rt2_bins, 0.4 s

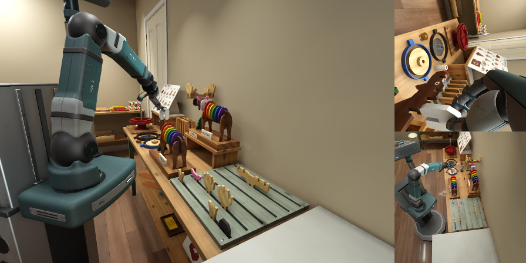R 71 596 1088, 47 40 -79, -64 77 1, 4, tips 15 36 125, 25 55 126, 7 56 126. Base. Camera 519 -421 1254, -22 94 -26, 97 23 3

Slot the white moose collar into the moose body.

0 128 128 117 129 128 128 255 128 128 128 128 128 128 128 128 128 128 128 128
